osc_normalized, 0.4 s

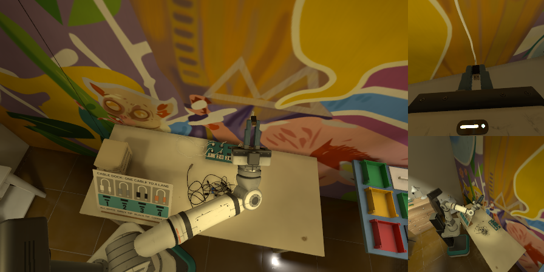R 579 -73 1599, 63 48 61, -61 79 0, 14. Base. Camera 173 -166 2194, 41 26 -87, 62 -78 6

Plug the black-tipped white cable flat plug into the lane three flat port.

[0.000, -0.002, 0.986, 0.000, 0.000, 0.000, 1.00, 0.000, 0.000, 0.000]
